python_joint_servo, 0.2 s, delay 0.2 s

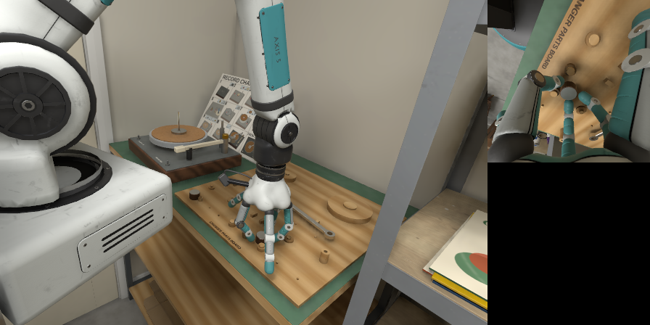R joints 25 29 133 0 18 15, 394 -155 30, 0 0 -100, 77 -64 0, 36, tips 0 -26 146, 112 -36 129, 15 21 146, -15 21 147, -113 -36 129. Torso joints 755. Base. Camera -91 -349 436, 81 43 -41, 50 -86 8
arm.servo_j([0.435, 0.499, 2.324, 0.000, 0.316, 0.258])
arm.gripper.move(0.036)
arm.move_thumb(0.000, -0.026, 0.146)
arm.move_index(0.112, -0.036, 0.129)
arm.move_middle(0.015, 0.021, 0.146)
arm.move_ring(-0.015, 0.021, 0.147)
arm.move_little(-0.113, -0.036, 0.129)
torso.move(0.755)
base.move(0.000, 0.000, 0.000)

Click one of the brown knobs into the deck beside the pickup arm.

arm.gripper.move(0.010)
arm.move_thumb(0.000, -0.008, 0.139)
arm.move_index(0.110, -0.036, 0.132)
arm.move_middle(0.006, 0.008, 0.140)
arm.move_ring(-0.005, 0.007, 0.140)
arm.move_little(-0.109, -0.035, 0.132)
